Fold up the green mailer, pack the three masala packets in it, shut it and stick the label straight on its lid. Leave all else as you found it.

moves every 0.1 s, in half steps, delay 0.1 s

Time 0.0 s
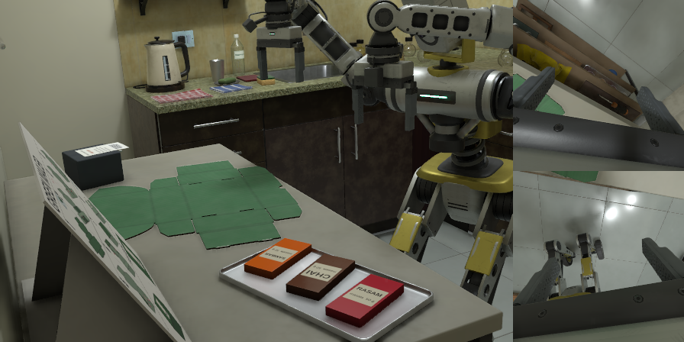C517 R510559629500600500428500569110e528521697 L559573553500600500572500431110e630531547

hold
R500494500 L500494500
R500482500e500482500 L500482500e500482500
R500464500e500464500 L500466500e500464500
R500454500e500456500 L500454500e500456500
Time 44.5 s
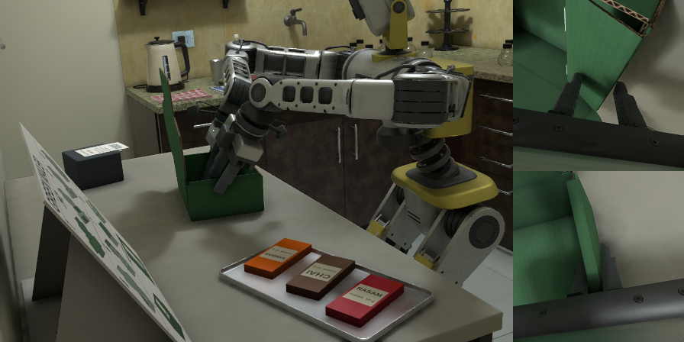C517 R460608588456589490477499597010e483547665 L472594537447584513524529407043e557546484

L498534501468500488494
L499542496468500488500
L500548494468502490500
L504532484482502494500
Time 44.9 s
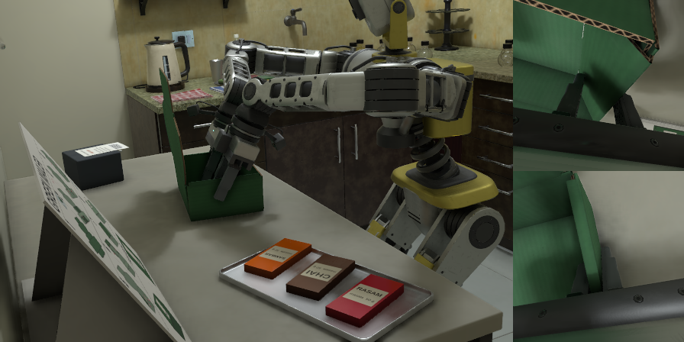C517 R460608588456589490477499597010e483547665 L472600536453588492525505403037e550543489

L505510480495500497500
R498514499
L499500490
hold
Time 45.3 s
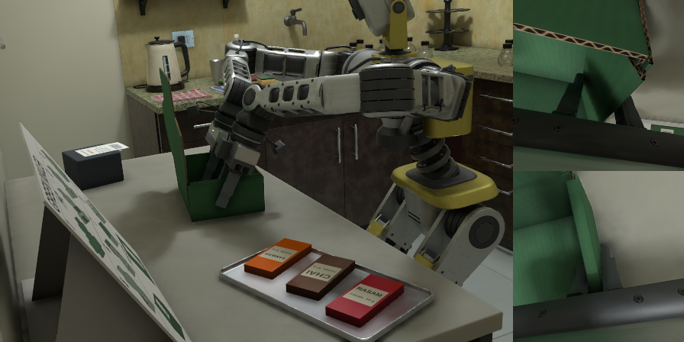C517 R460608587456589489476500597010e483547665 L473603534454588488524500403037e548543490

L500500492500500500462
hold
hold
hold
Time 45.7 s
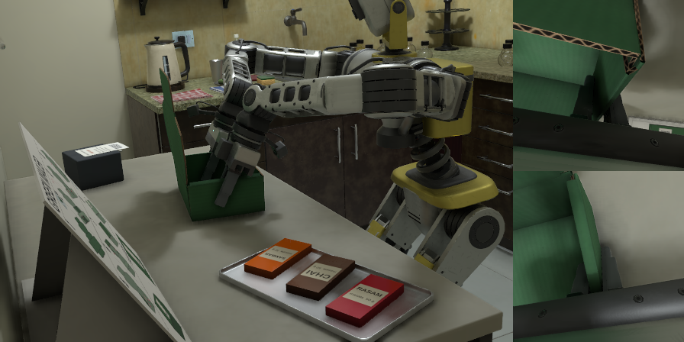C517 R460607587456589489476500597010e483547664 L473603533454588488525500403009e549544489

hold
hold
L497500505500500500500
L497502505500500500508
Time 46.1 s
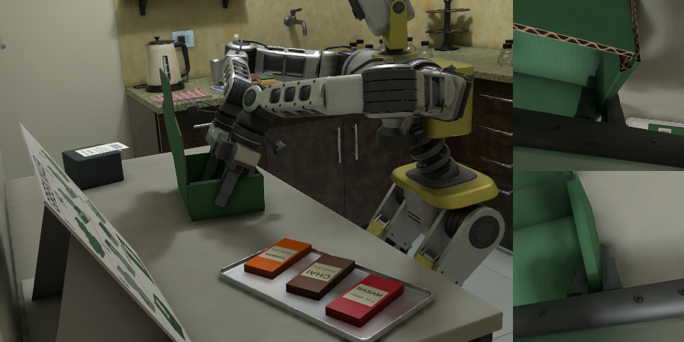C517 R460607587456589489476500597010e483547664 L473603533454588488525499403008e549544489

L499504502498500499500
L500508500498500499508
L500510500
L500516500
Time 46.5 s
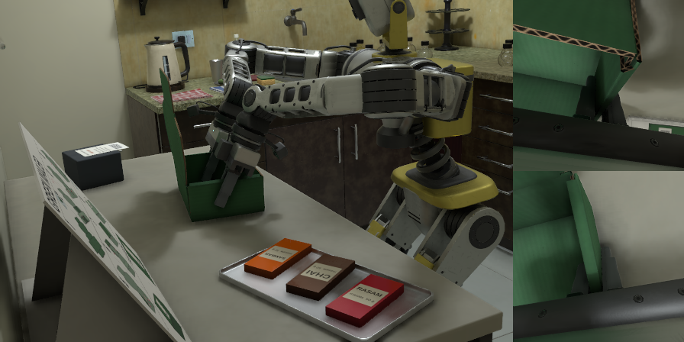C517 R460607587456589489476500597010e483547664 L473603533454588488524499403009e549544490

L501530502
L501544502
L501546502
L501544502
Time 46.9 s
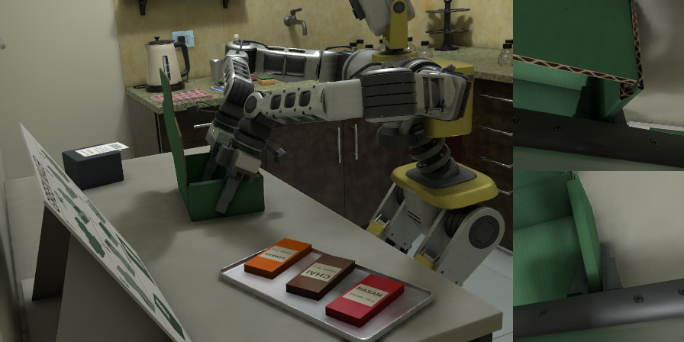C517 R460607587456589489476500597010e483547664 L473606533454588488524499403010e548545489

L498540501
L498538501
L496538501
R496512501 L498532501
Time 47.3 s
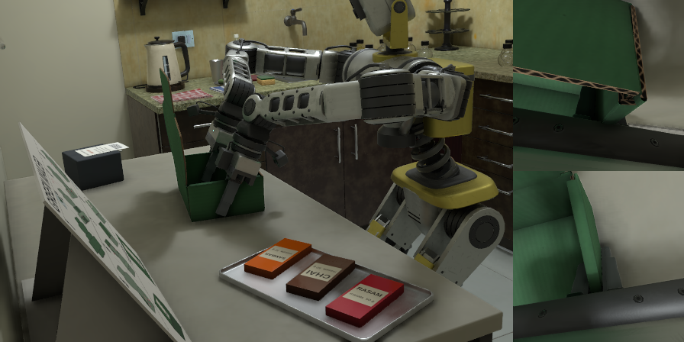C517 R460607587456589489476500597010e483547664 L473608533455589488525499403010e548546490

R496508501 L498516501499500502500e499498502
R496504501 L496506501501500502500
hold
L496504501
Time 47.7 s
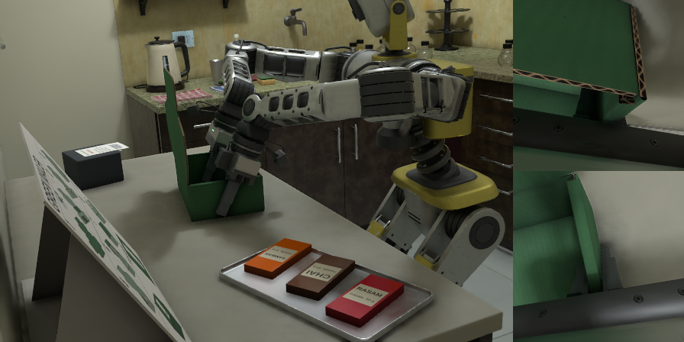C517 R460607587456589489476500597010e484547665 L473608533456589488525499403009e548545490

hold
hold
R498502501499500502514 L498502501499500504514
R499492502500500500500 L498492501500500500500
R502462506503500487500 L507462504503500487500
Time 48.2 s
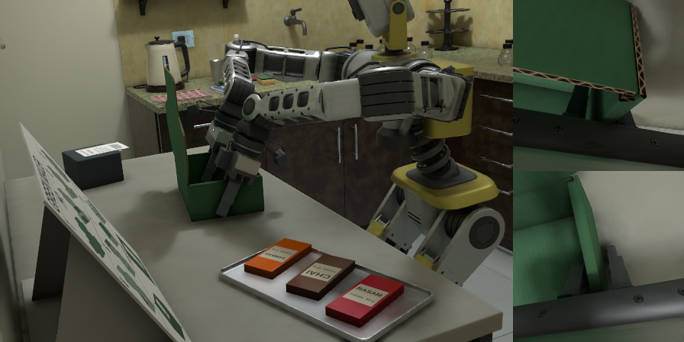C517 R460607588455589490476500597024e484547665 L473607533456589488525499403023e548545490

R506430507506498476500 L515428509506500478500
R508432506504498482500 L515418509506500482500
R506454500 L509426502
R502468499499500498500 L507436488
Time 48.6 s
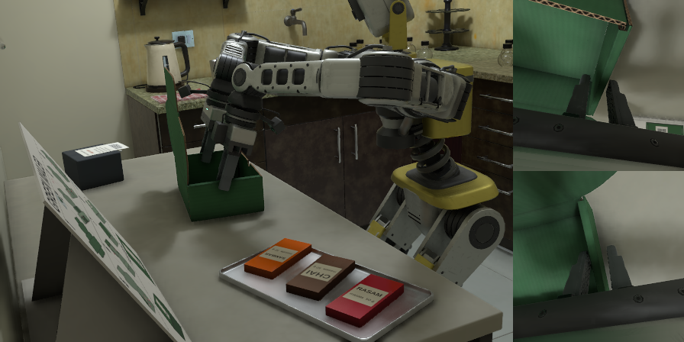C517 R461595589467594492475500597024e485542665 L475593534467594491525499403023e548539492

R502468499 L512444474500498500500
R502468501 L515464455503482497500
R501468504 L515484440509464495500
R500468506 L517498433513446494500e526496487
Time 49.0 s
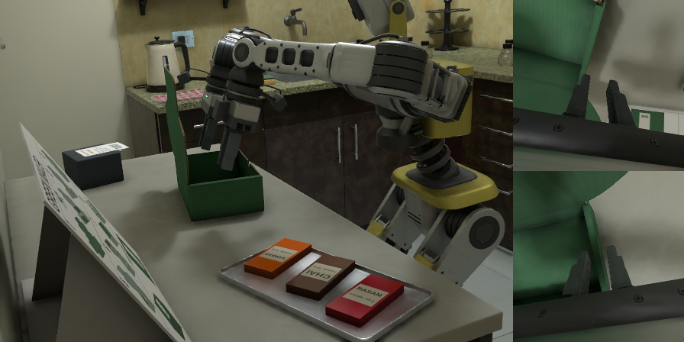C517 R462587589467594492475500597024e485539666 L478582527469595490534501406023e552535490

R498468509500502500522 L519502431512434493540
R497470511495512495500 L517500431514432490540
R495472514489524489500 L517502431514430490533
R494474516486530487500 L517502431514430492500
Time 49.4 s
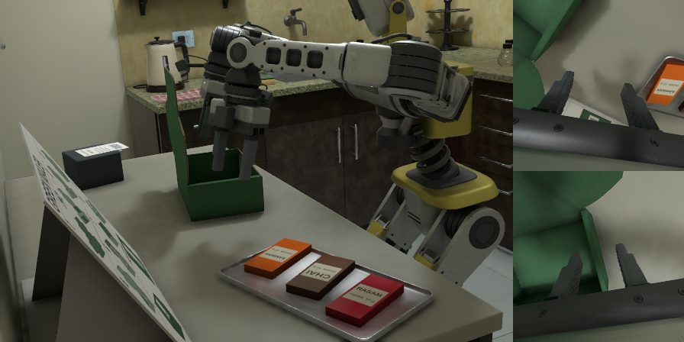C517 R461579592470595491485505599046e487536668 L482582509482598488579507439074e558536487

R493474519486530487500 L519502433514430492500
R491474521486530487500 L524504436514430492500
R492476523486530487500 L529506438514432492500
R493476520486530487500 L536508441514432492500
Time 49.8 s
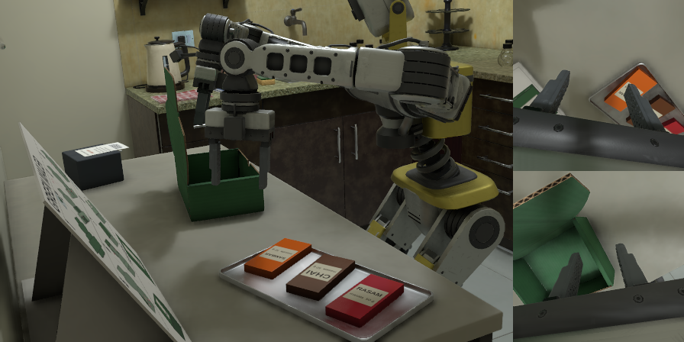C517 R460574596477596486509516598046e488535673 L488583495494600493599505489074e561538485

R491476521486530487500 L541510444514430492500e532504487
R491478521486530487500 L544512447512430497500
R491476521486530487500 L544510449505430505500
R493476520486530487500e508496523 L546512448502430508500
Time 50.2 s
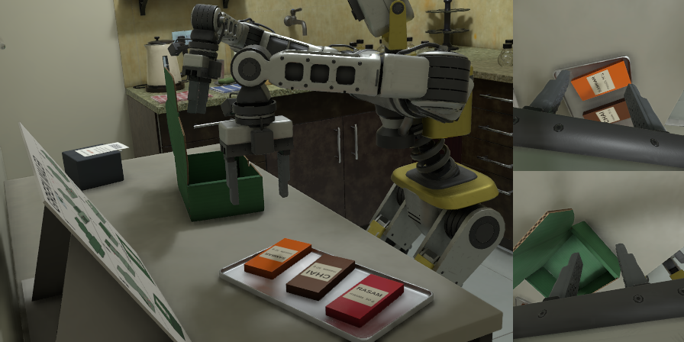C517 R458569600482597481530523592046e489536676 L496585484498600500593502536074e567539482

R491476521486530487500e510492522 L546512448503430510500
R489478520486528487500 L544512449503428510500
R486476518486528487500 L544512447503428510500
R481476513486530487500 L544512447503430510500
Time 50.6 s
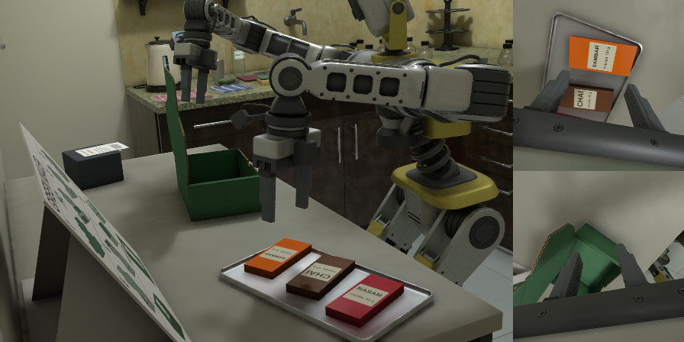C517 R455563605487596473555529578046e491535682 L507588471490599498555507583074e584546478

R477480506486530487500 L546512448503430510500
R473484499486530487500 L546512448503428510500
R471488493486530487500 L544512449503428510500
R470490489487530489500 L544512449501430510500
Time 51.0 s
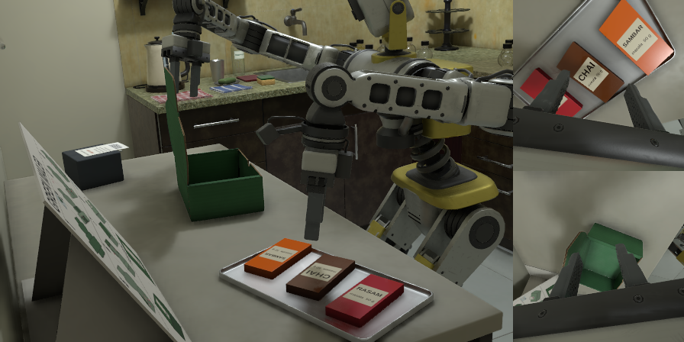C517 R449559606490593466575530560046e490535681 L518590460484599494503507600074e595552477

R470492487487530489500 L544512447500430508500
R471492485486530487500 L546512446502428508500
R471494485486530487500 L546512446503428510500
R469494485485528490500 L546512448503430510500
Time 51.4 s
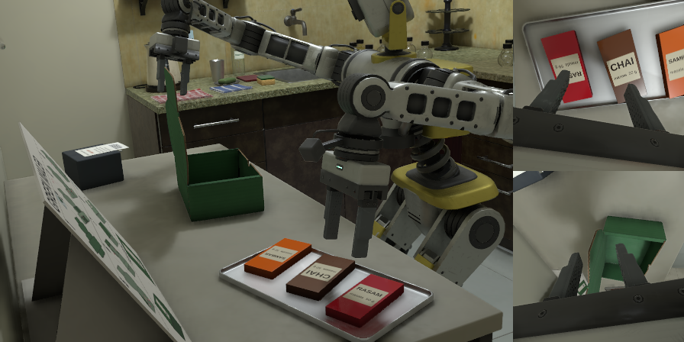C517 R443557602490590459589527537046e489535678 L528593448483598486450504587074e604557478

R472494489487526489500 L541510452503434510500
R484496494492518492500 L525506470502458506500
R495498497
hold
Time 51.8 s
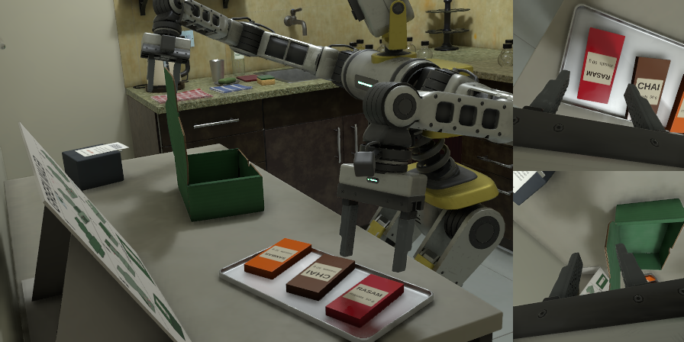C517 R439556601490588454594524524046e489536676 L533594441484597482425500566074e607559478

hold
hold
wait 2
L502500501
hold
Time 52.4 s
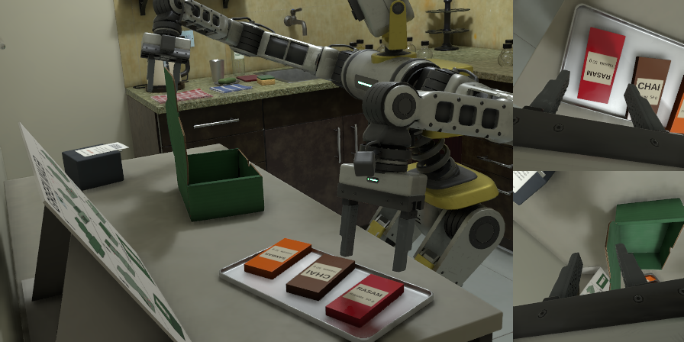C517 R439556601489588454594524524046e489536676 L534594442484597482425500567074e607559478

hold
hold
L496530499
L492558500
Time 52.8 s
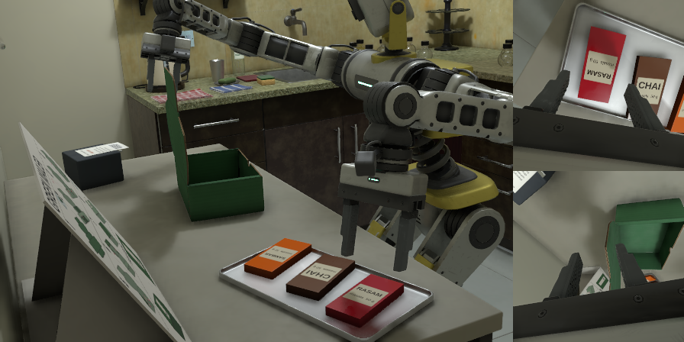C517 R439556601489588454594524524046e489536676 L533595442484597482425500567074e607559478

L491558498
L495542495
L497524497
L500508500500500500478
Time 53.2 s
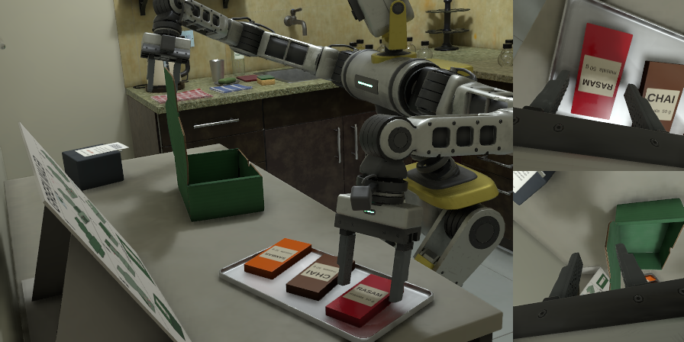C517 R439556601489588454594524524046e489536676 L532606441484597482425500567074e607559478

L500500500
L500500500
hold
L500498500
L500486500
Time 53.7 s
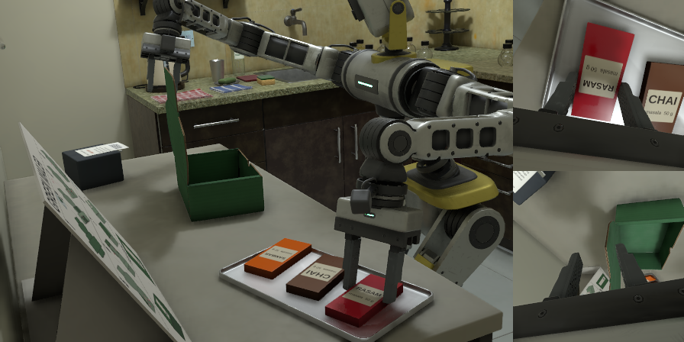C517 R439556601489588454594524524046e489536676 L532607441484597482425500567054e607559478

L499466502
L489436513500504500500
L477416529500508500500
L455434557500516500500
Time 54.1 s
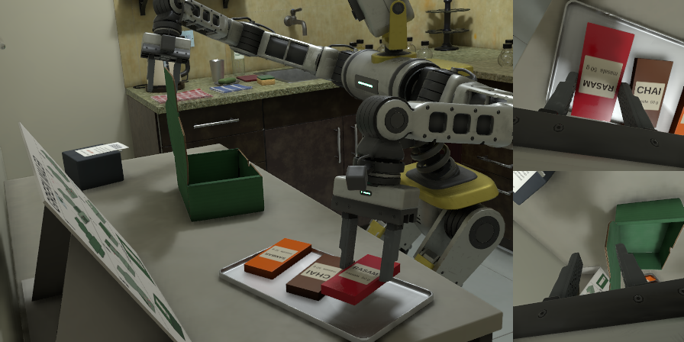C517 R439556601489588454594524524046e489536676 L530596443484597482427500568054e606558478

L437464581500522500500e466474497
L431480591500522500500e458468497
L430484593500522500500e456468497
L430486593500524500500e448466499
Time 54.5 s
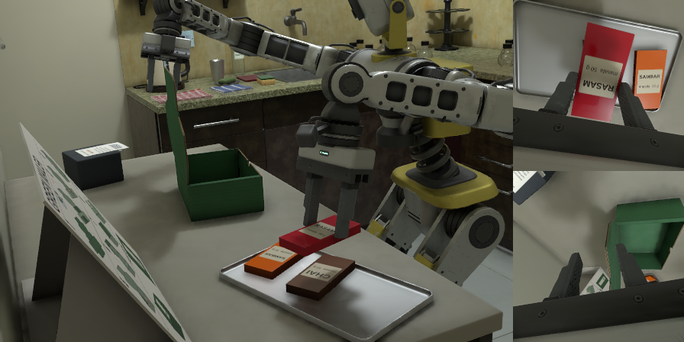C517 R439557601489588454594524524046e489536676 L515588463481597485440501580054e596551477

L430486593500524500500
L429484591500524500500
L429484591502524499500
L430486593502522501500
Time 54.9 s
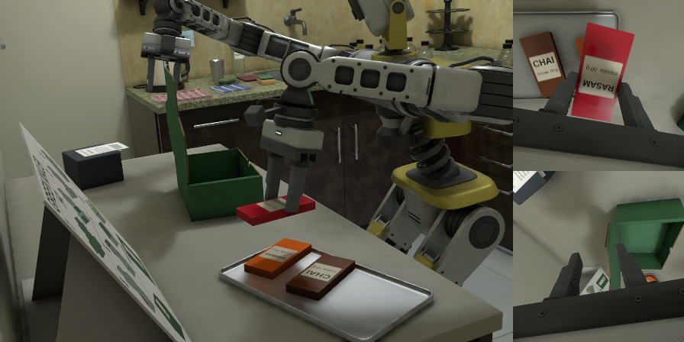C517 R439556601489588454594524524046e489536676 L499585484479597489456501590054e581543478

L432486595501522502500e427464522
L439488599500524500500e431464527
L447490603500522500500
L459494608501516502500
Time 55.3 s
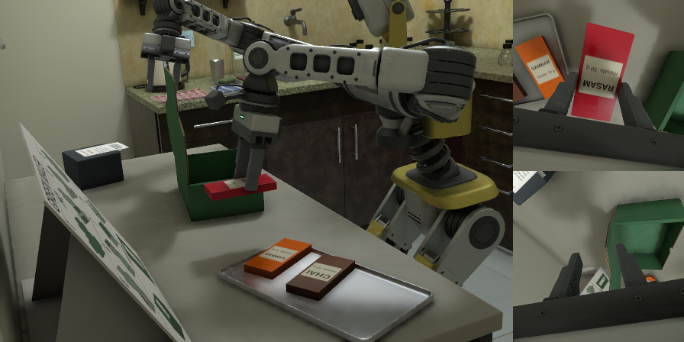C517 R439556601489588454594524524046e489536676 L486582506477597492472501596054e565536484

L468498612501508502500
R500500500 L470500614
L470500614e432474549
L470500614e434474557
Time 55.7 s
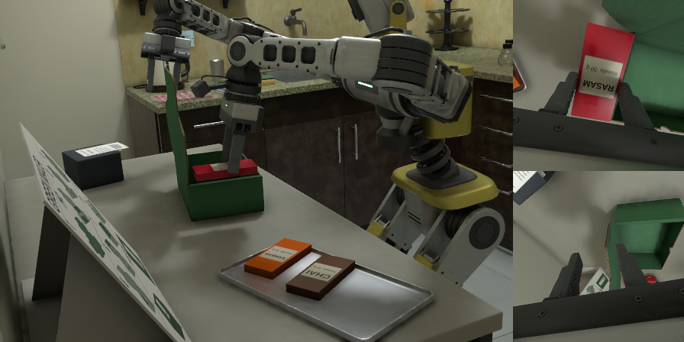C517 R439556601489588454594524524046e489536676 L479582528477597493475501597054e554533490

L472500613e434478563
L472500613e436484569
L470502614e438488577
L472512611e441496580
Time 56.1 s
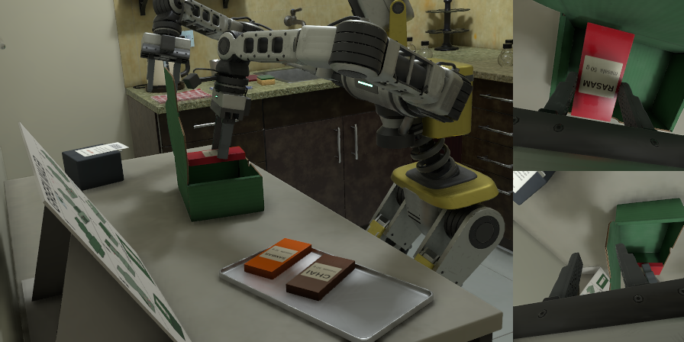C517 R439556601489588454594524524046e489536676 L473582553477597493475501597054e539528504

L473520602e448502576
L484514562
L495504520
hold
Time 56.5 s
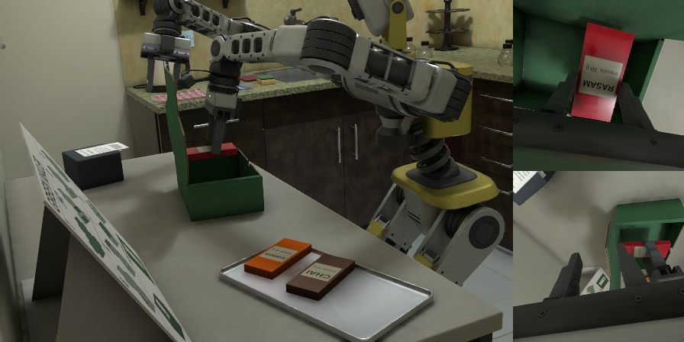C517 R439556601489588454594524524046e489536676 L469585571477597493475501597054e528528520

hold
hold
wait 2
L499498496
hold
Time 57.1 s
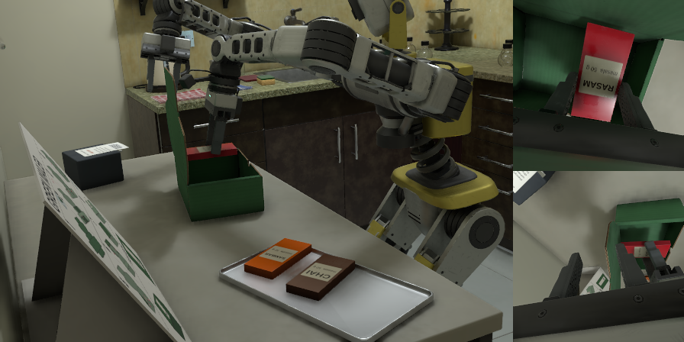C517 R439556601489588454594524524046e489536676 L469585571476597493475500597054e529528519

hold
L500500500
hold
L502520501
L503554503
